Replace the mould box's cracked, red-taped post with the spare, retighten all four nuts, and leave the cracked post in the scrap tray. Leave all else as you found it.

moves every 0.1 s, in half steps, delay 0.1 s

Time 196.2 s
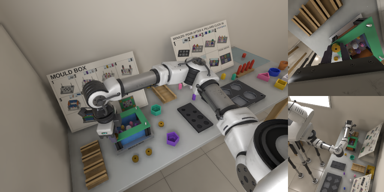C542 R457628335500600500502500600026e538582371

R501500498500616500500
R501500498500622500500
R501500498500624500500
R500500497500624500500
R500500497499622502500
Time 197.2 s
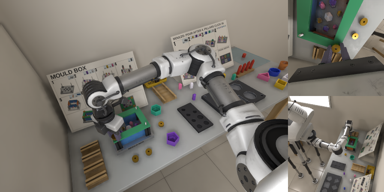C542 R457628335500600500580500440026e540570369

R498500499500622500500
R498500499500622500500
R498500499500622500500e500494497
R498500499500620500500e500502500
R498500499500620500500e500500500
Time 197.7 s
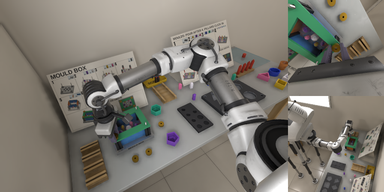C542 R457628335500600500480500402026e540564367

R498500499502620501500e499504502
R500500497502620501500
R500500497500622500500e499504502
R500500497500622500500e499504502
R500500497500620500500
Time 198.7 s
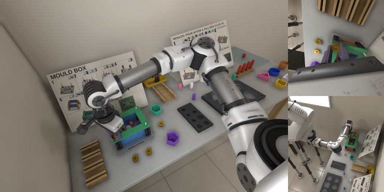C542 R457628335500600500419500559029e540563367

R500500500
hold
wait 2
R500500500500450500500
R500500500500400500500
R500500500500382500500
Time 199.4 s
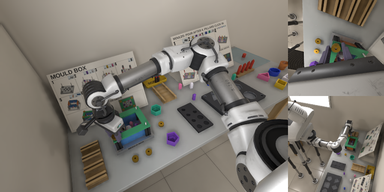C542 R457628335500600500412500547035e540563367

R500500500500380500500e497536510
R500500500500380500500
R500500500500380500500
R500502500500378500500
R500500500500378500500
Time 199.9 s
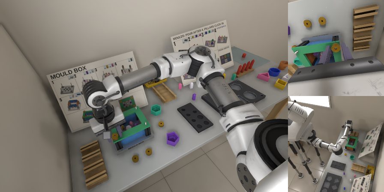C542 R457628335500600500418500442035e539572369

R500500500500380500500
R500500500500380500500e495528503
R500500500500380500500
R500500500500380500500
R500500500500378500500
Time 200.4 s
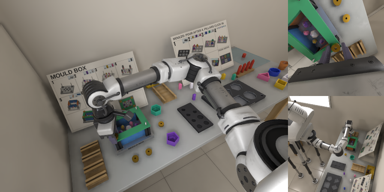C542 R457628335500600500517500401035e538579370

R500500500500378500500
R500500500500380500500
R500500500500380500500
R500502500500380500500e503492500
R500500500500380500500
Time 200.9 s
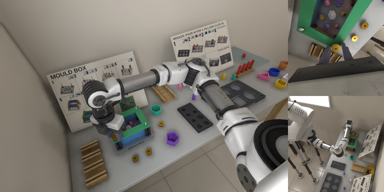C542 R457628335500600500596500473035e538583371

R500500500500378500500
R500500500500378500500
R500500500500380500500e496506499
R500500500500380500500e500480497
R500500500500380500500
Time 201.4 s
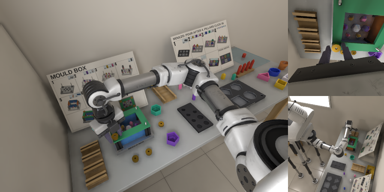C542 R457628335500600500566500575035e538584371

R500500500500388500465
R500500500500428500500
hold
R500500500
hold
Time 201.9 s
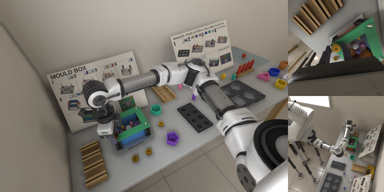C542 R457628335500600500496500600028e538583371

hold
R500500500500508500500
R500500500500548500500
R500500500500594500500
R500500500500616500500
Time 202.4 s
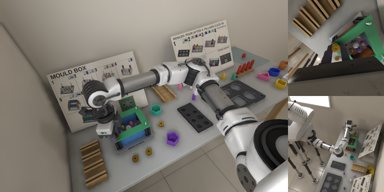C542 R457628335500600500511500599025e538582371

R501500498500620500500
R501500498500622500500
R500500497500622500500
R500500497500620500500
R500500497500620500500
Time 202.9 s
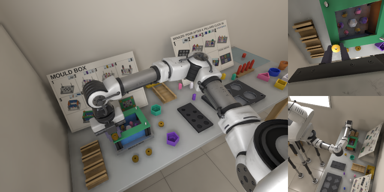C542 R457628335500600500594500535025e539576370

R500500497500620500500
R500502497500620500500
R498502499500622500500
R498502499500622500500
R498502499500620500500
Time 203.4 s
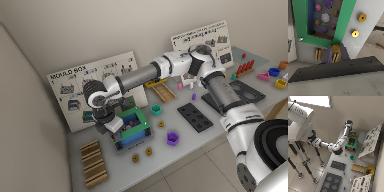C542 R457628335500600500572500431025e540569369

R498502499500620500500
R498502499500620500500e499476492
R498502499500620500500e497502500
R498502499500622500500
R498502499500622500500e497502500
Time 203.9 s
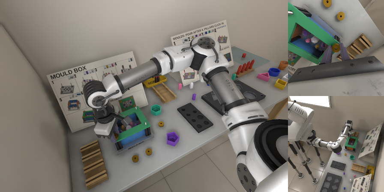C542 R457628335500600500469500405025e540563367

R498502499500620500500e499508502
R498502499500620500500
R498502499500622500500e497504500
R498502499500622500500e498508503
R498502499500620500500
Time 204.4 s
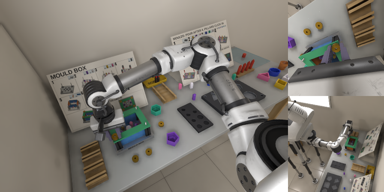C542 R457628335500600500401500487025e540563367

R498502499500612500515
R500502500500570500510
R500502500500526500500
hold
hold
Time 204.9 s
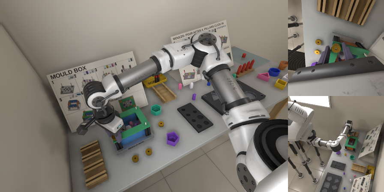C542 R457629335500600500419500559040e540559365

hold
hold
hold
R500500500500450500500
R500500500500400500500
R500500500500382500500
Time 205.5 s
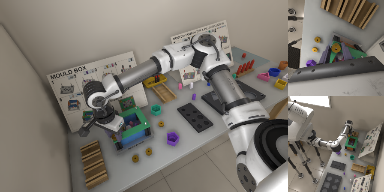C542 R457629335500600500407500538035e540560366

R500500500500380500500e494538511
R500500500500378500500
R499500502500378500500
R500500500500380500500
R500500500500380500500
